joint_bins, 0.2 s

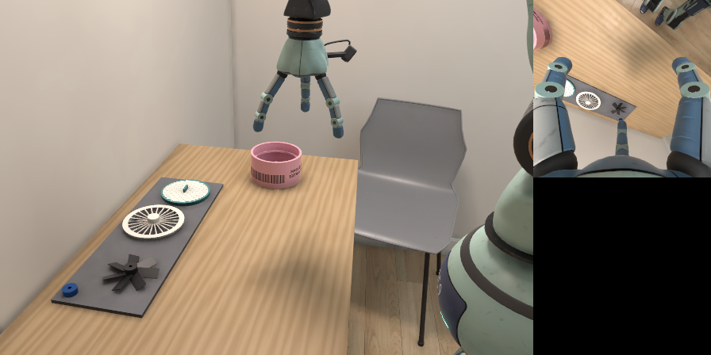R joints 24 7 116 3 53 -116, 363 -163 303, 0 0 -100, 0 100 0, 142, tips 0 -82 147, 71 41 147, -71 41 147. Torso joints 308. Base. Camera 281 630 598, 16 -87 -46, -98 -18 1

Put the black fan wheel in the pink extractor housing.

126 130 126 128 127 130 252 128 134 128 123 126 128 133 126 128 128 128 128 128
